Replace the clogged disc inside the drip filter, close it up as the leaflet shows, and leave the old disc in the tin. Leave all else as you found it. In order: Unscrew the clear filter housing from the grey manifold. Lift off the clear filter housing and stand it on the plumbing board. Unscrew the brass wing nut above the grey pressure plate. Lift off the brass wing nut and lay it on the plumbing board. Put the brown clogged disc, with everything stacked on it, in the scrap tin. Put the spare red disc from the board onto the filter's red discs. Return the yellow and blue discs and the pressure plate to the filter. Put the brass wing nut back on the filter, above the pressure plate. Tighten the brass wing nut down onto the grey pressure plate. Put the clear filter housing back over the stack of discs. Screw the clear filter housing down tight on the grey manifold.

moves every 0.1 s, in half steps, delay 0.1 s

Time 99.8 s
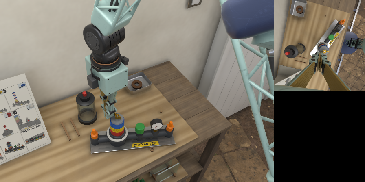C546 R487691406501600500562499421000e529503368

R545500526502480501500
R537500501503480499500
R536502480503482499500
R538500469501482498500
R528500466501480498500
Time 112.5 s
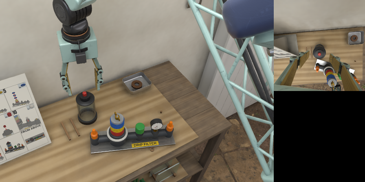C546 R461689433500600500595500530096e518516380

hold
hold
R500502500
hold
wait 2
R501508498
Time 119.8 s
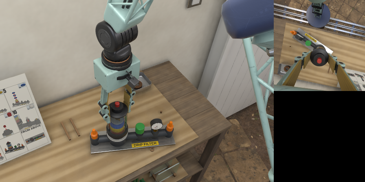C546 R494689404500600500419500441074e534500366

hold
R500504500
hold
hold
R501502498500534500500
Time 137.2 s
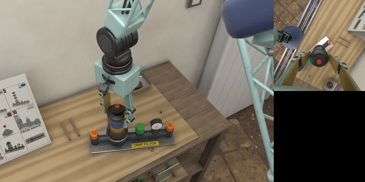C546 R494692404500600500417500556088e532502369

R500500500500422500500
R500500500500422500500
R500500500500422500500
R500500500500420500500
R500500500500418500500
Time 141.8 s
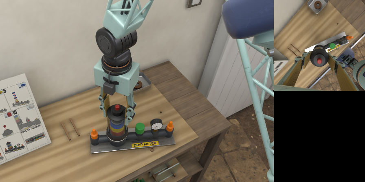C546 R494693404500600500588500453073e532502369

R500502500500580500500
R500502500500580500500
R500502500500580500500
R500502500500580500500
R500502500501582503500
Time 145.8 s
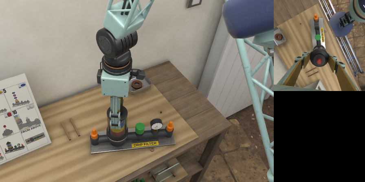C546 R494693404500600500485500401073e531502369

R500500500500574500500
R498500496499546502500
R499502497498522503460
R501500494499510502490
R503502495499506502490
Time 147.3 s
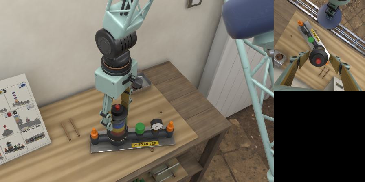C546 R494693404501600500446500416095e531502369

hold
R502496501500500500500
R499484502
R500464500
R500434500
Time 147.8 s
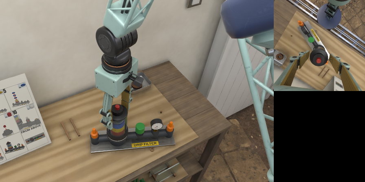C546 R494691404500600500446500416095e532501368

R501408498
R501390498
R503388495
R510404483
R514430473
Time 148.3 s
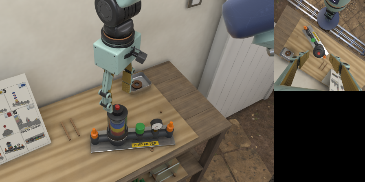C546 R495665403499600501446500416095e548490353

R515458472
R514480478
R508494486
hold
hold
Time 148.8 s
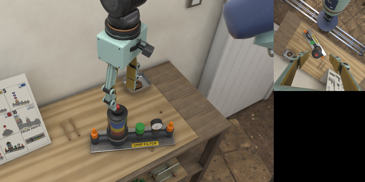C546 R498657397500600501446500416095e557484343

hold
hold
hold
hold
hold
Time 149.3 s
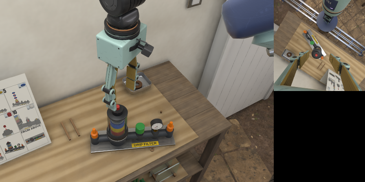C546 R498657397500600500446500416095e556484344

hold
hold
hold
hold
hold
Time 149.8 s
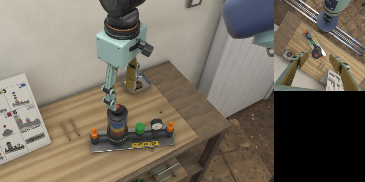C546 R498657397500600500446500416095e556484344

done
